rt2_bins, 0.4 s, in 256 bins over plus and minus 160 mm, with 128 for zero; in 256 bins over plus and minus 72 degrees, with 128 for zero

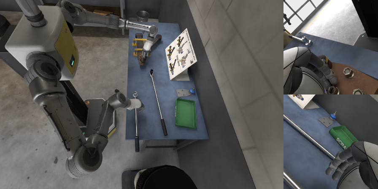R 487 -227 145, 0 0 -100, 99 17 0, 43, tips 14 21 134, 25 81 135, 7 80 136, -11 81 131. L 617 340 97, 1 -1 -100, 47 88 0, 23, tips 15 -31 134, 25 -71 135, 7 -71 135, -11 -44 71. Base. Camera 442 -615 1025, 10 49 -87, 99 -8 7

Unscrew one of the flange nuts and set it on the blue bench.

0 127 128 128 128 128 128 149 128 128 128 128 128 128 128 128 128 128 128 128 127 128 129 128 128 127 197 128 128 128 128 128 128 128 128 128 128 128 128 128 128 128
